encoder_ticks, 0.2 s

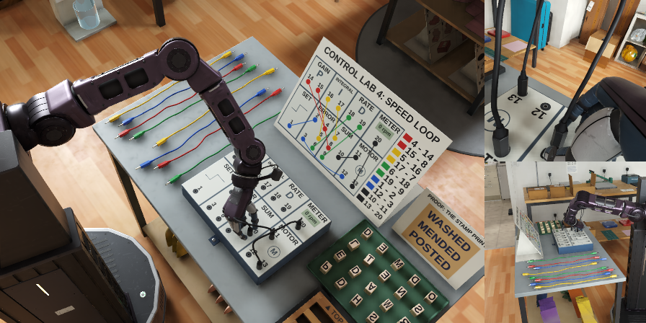R joints -7 108 -126 89 -9 40 -28, -245 -508 71, -45 -16 -88, -43 90 5, 13, tips 13 21 105, 13 58 105, 6 36 61, -8 34 54, -19 34 48. Torso joints 581. Base. Camera -690 -292 1170, 49 -21 -85, -39 -92 1
1969,3279,615,3063,1947,2500,1729,13,13,21,105,13,58,105,6,36,61,-8,34,54,-19,34,48,581,0,0,2048

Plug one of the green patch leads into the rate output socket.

1978,3351,616,3103,1965,2509,1717,13,13,21,104,13,57,105,6,37,62,-8,34,55,-18,34,48,581,0,0,2048
